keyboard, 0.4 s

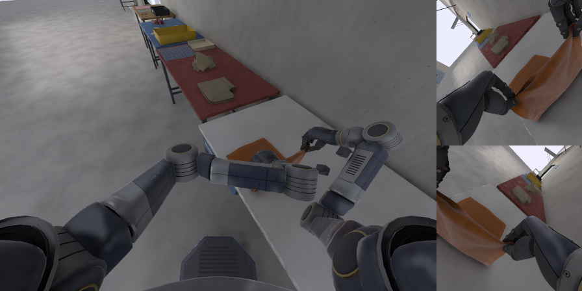R 370 497 379, -7 99 10, -55 -12 82, 0, tips 15 37 125, 22 50 126, 2 49 125, -12 47 122, -28 49 110. L 173 498 279, -3 99 12, 16 13 -98, 2, tips 19 -36 125, 22 -53 127, 9 -53 127, -13 -47 122, -27 -49 109. Base. Head 0 52. Camera 1483, 0 78 62, 100 0 0

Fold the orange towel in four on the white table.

R> a11 f13 w20 k1 l1 L> a11 f12 w18 k1 q3 x2
